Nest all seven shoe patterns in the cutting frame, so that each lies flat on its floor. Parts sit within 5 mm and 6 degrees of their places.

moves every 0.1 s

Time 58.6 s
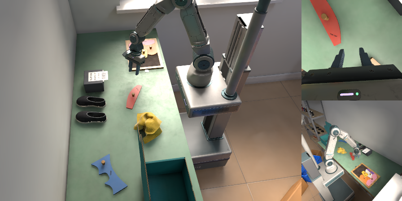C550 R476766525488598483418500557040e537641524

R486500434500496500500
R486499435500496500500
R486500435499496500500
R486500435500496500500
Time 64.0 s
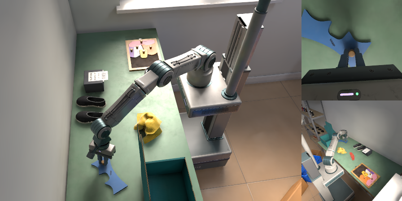C550 R447780387494598480406501533017e512697455

R502474509500502500500
R506468526500508500500
R510474546500514500500
R513484559500517500500
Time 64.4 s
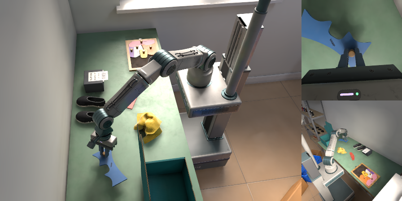C550 R449770396491598480409501542017e517681460

R515492563500518500500
R516499564501518499500
R516500564501519499500e520465522
R516500564500519499500e520469521
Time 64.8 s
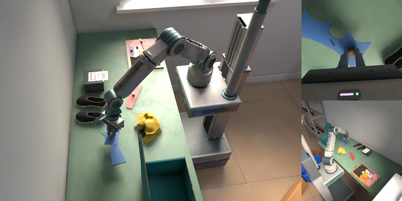C550 R455768422487598483423501564017e525663471

R517499563500519500500e519472522
R517499563501518500500
R518499563501518500500
R518500563500519500500
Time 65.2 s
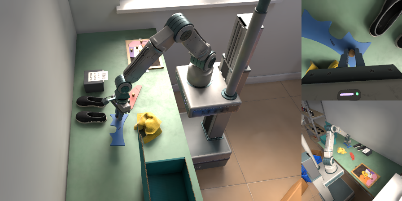C550 R462768448483598487443500582017e532653480

R518500563500519500500
R518499563500519499500
R519499562500518499500
R519499562500518500500
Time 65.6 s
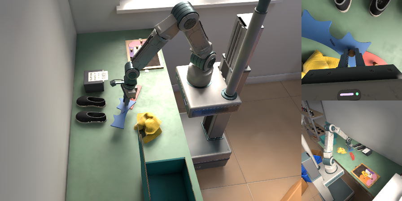C550 R469768473480598492467501594017e538645491

R519500562501519500500
R519500562501519500500
R520500562500519500500
R520499562500518500500
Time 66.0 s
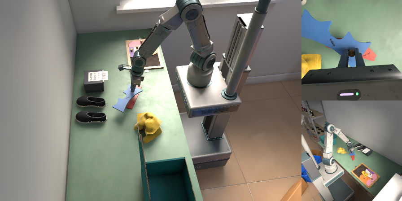C550 R477768499478598498493501600017e542641501

R521499562500518500500
R521500561500518499500
R522500562500519500500
R521500562501519500500
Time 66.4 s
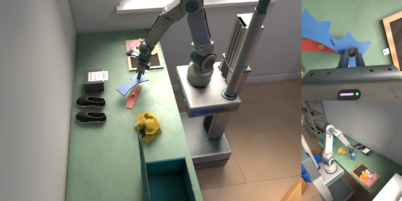C550 R486768524479598503519501598017e545638510

R522500561501519500500e502498516
R522500561500519500500e500499516
R522500561500519500500
R523500561500518500500
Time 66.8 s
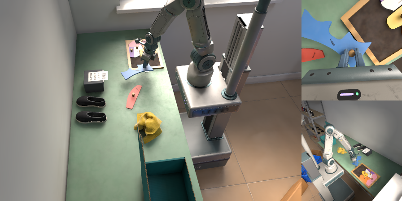C550 R495768549480598508544501590017e546637518

R524501561501518500500
R523503560501518500500
R522507556500517500500
R516514541500513500500
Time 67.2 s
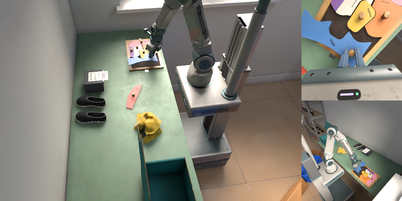C550 R504770574483598513565501576017e542639527

R510519524500508500500
R504514510
hold
hold
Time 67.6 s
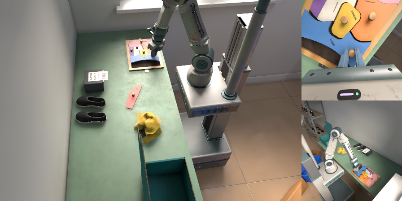C550 R507775581484598514571501571017e538641535

hold
hold
hold
hold
R499499500
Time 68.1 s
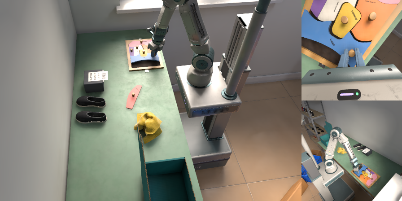C550 R507775580484598514571501571017e538641534

hold
hold
hold
R501503500
R502506500500501500500
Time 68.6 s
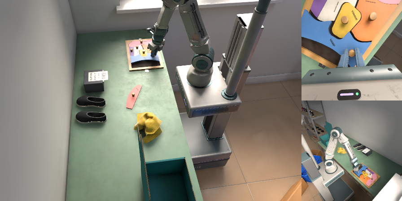C550 R507776580484598514570501571017e538641535

R502508500
R501507500
R500506500
R500504501
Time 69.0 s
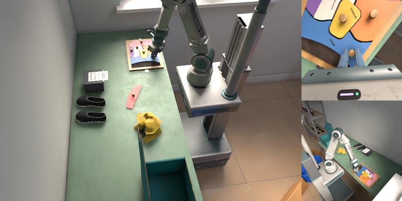C550 R507779580485598515571501570017e536643538

R500502502
R501501503
hold
hold
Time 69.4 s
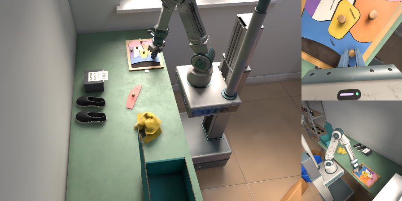C550 R507779581484598515571501570017e536643540

hold
R500500500500500499512
hold
hold
hold
